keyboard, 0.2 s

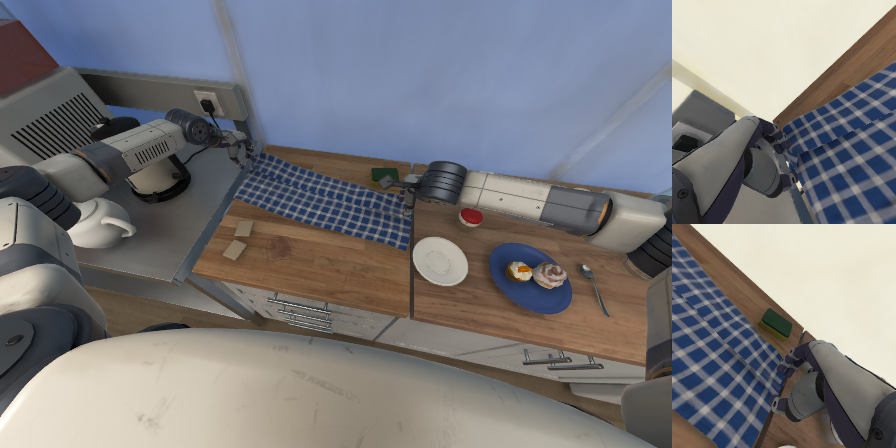R 200 503 408, 0 100 0, 11 0 99, 34, tips 15 22 124, 24 71 125, 6 71 125, -10 41 66, -21 39 59. L -308 506 607, 1 100 5, -33 6 -94, 35, tips 15 -22 124, 23 -72 125, 7 -71 125, -10 -40 66, -21 -40 59. Base. Camera 590, 0 83 56, 100 0 0

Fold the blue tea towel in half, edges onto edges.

R> a6 f11 s24 e5 x1 L> a9 f11 s31 k2 j1 x1
